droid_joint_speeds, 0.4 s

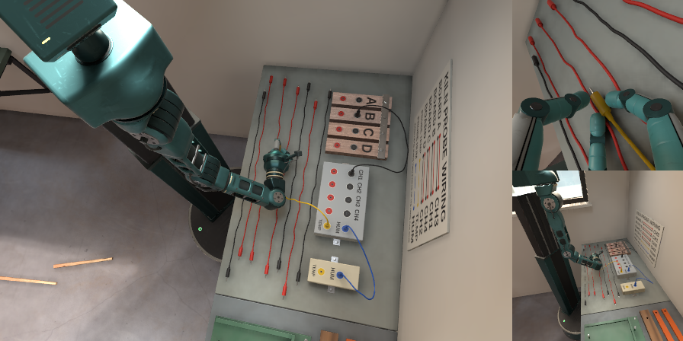R joints -30 -5 62 84 -100 58, 116 271 20, -51 58 -64, 42 -49 -77, 21, tips 0 -19 152, 17 10 152, -15 9 151. Torso joints 791. Base. Camera 550 -42 1247, -33 15 -93, 70 70 -14

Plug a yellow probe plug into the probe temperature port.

[0.01, -0.01, 0.02, 0.00, 0.01, 0.00, 0.95, 0.000, 0.023, 0.000, -0.023, -0.012, 0.000, 0.030, -0.018, -0.004, 0.000, 0.000, 0.000, 0.000]
